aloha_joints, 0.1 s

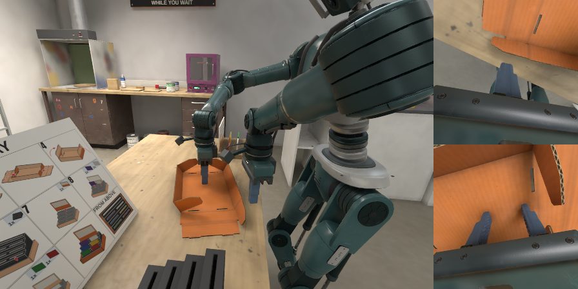R joints 76 7 -104 78 -100 72 -116, 445 18 15, 0 0 -100, 17 -99 0, 54. L joints 94 57 -125 134 -111 66 92, 295 211 65, 0 0 -100, 18 -98 0, 0. Torso joints 461. Base. Camera 372 702 399, 4 -93 -36, -100 -5 2
[1.646, 0.987, -2.175, 2.339, -1.938, 1.155, 1.601, 0.00, 1.329, 0.127, -1.812, 1.359, -1.752, 1.264, -2.024, 0.49, 0.461, 0.000, 0.000, 0.000]

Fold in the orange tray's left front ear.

[1.535, 0.971, -2.163, 2.263, -2.011, 1.119, 1.584, 0.00, 1.316, 0.119, -1.820, 1.339, -1.757, 1.254, -2.031, 0.49, 0.459, 0.000, 0.000, 0.000]
